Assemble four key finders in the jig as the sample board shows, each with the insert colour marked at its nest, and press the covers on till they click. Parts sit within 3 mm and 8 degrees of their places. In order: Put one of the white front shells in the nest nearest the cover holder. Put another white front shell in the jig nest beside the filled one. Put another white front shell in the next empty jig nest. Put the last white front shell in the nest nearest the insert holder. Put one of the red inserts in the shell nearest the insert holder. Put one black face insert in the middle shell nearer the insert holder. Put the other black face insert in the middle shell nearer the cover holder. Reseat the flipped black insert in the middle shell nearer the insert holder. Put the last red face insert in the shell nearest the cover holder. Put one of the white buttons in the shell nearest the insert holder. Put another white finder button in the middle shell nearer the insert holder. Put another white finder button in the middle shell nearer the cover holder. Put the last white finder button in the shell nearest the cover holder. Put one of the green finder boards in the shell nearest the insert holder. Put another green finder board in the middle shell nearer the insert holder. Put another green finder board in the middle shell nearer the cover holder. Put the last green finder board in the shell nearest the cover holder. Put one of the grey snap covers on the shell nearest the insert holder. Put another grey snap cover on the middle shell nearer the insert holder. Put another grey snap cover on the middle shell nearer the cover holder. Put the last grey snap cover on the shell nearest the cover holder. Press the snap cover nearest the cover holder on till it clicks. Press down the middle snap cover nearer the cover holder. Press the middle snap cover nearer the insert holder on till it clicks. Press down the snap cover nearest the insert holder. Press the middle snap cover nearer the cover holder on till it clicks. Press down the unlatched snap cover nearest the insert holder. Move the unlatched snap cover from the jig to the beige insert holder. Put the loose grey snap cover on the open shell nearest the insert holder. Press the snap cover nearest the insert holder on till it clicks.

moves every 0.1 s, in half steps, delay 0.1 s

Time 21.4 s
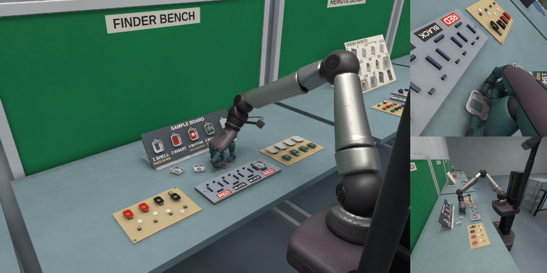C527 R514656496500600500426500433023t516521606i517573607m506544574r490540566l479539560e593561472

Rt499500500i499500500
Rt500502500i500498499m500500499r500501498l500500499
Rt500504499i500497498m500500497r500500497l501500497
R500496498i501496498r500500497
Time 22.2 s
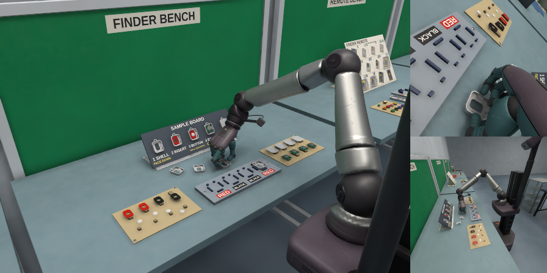C527 R514653496500600500425500434019t517523607i517570607m506544569r490540562l479539555e594560471

R578458425500510500500m501500497l500501498
R588472415500510500500
R576490425498510500500m500500497r500501498
R558500442498508500500
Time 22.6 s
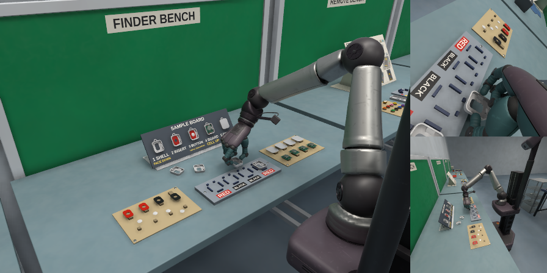C527 R525647485500600501422500437019t517523606i517570607m507544566r490540559l479540553e601550459

R534504465m500501499l500501499
Rr499501499
hold
hold
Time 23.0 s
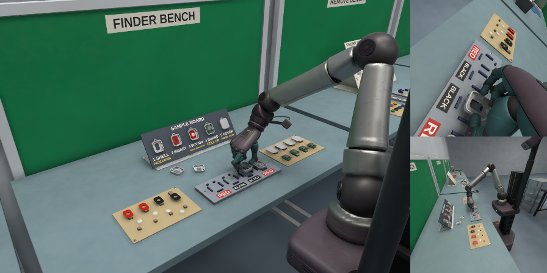C527 R531647479500600500420500440020t517523606i517570607m507545565r490541557l478541552e605546451

hold
R504504501495500495500
R506510503491498493500
R506518503489496490500
R504524501491496493500
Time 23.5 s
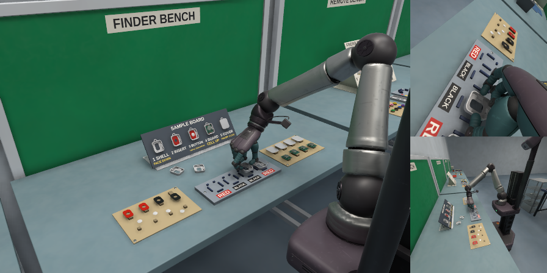C527 R531648480502600497421500439020t517523606i517570607m507545565r490542557l478541552e605547452

R502522498
R502518498t500503499i501497499r500501500
Rt500501500i500499500r500501500
Rt500499500i500501500r500499500
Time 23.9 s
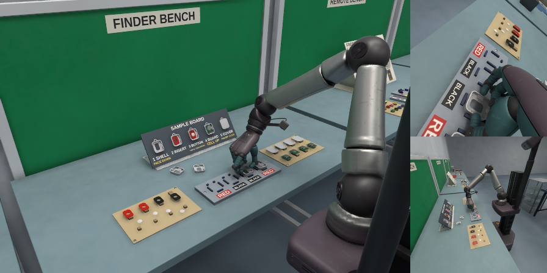C527 R532652480505600494421500438020t517523606i517570607m507545565r490542557l478541552e604549457

Rt499496500i499503500r500499500
Rt499495500i499504500
Rt500497500i500504500m500499504r500500503l500499502
Rt500499500i500502500m500499506r500499504
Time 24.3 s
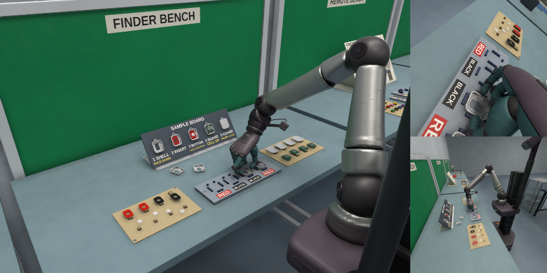C527 R532652480505600494421500438025t516519607i516574608m507545565r490541558l478541552e604549457

Rm499499507l501499505
Rm499500505
Rm500500503r500500502l501499504
Rm500500502r500500502
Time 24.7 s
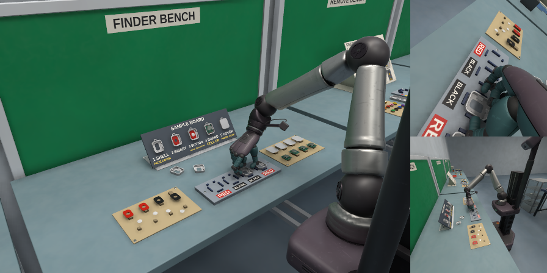C527 R532652480505600494421500438026t516518607i517575608m506544573r490540562l479540557e604549457

Rr500500502l500500502
Rr500500502l500500501
Rr500500502l500500501
Rr500500502
R500498498
R498486500500502500500
R492474501500504500500t500498500i500502500
R467464507502514500500
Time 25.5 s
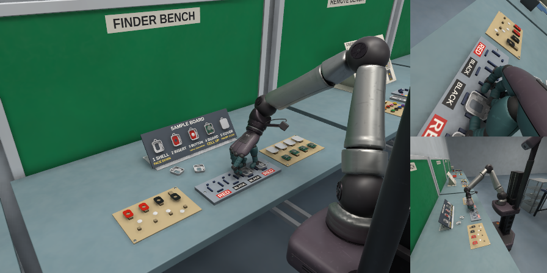C527 R532652479505600494421500438026t516518607i517575608m506544574r490540566l479539560e603549457

R435462514504524501500t500499500
R401470523506532503500
R378480528506534503500
R368492530506536503500
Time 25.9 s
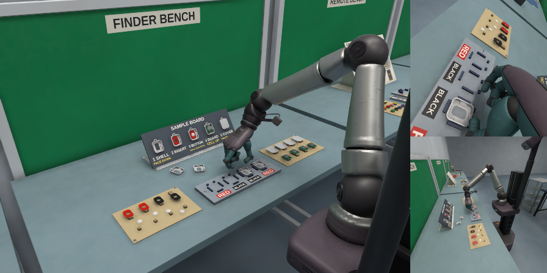C527 R524647482504600495416501447028t516517607i517577608m506544574r490540566l479539560e600548455

R366502530506536503500
R372514529505538505500
R387524527507536505500
R416530519507534505500
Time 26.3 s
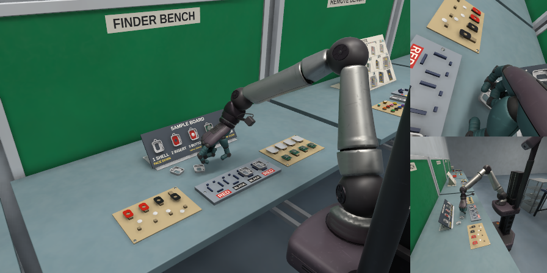C527 R503646487503600497407501464028t516517607i517577608m506544574r490540566l479539560e590551460

R446532512506528503500
R473524506504520503500
hold
hold
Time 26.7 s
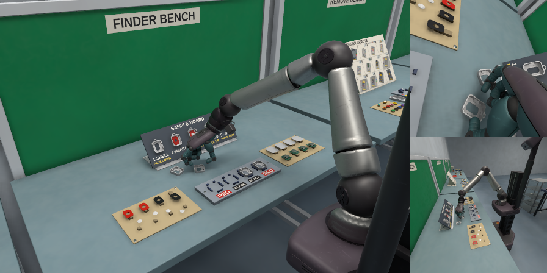C527 R492651490501600499402500479028t516517607i517577608m506544574r490540566l479539560e583553462

R502500500502502500500
hold
hold
R502504500t500502500i500497500
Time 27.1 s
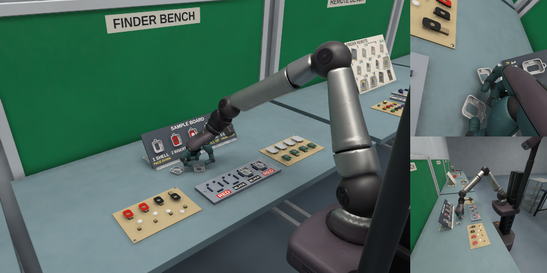C527 R491652490500600500402500481028t516517607i517577608m506544574r490540566l479539560e582553461

R502510502i500498500
R504516503i500498500
R502520502t500502500i500498500
R502518502t500504499i500496499m500500497r500500497l500500498
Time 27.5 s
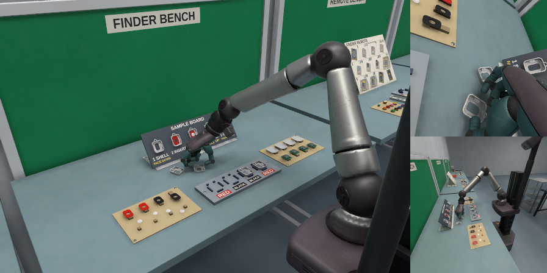C527 R491653490500600500402500481025t516519607i517575608m506544574r490540566l479539560e582553462

R502514500t501500500i499500500m500500501r500501500l501500500
Ri500501500m500500501r500500501
Rt500498500l500500501
hold
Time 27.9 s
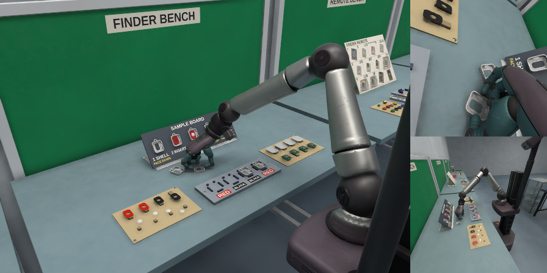C527 R491656490500600500402500481023t517520606i516573607m506543574r490540565l479539559e582555464

Rt500504500i500495500
hold
Ri501495500
Rt500498500i500499500
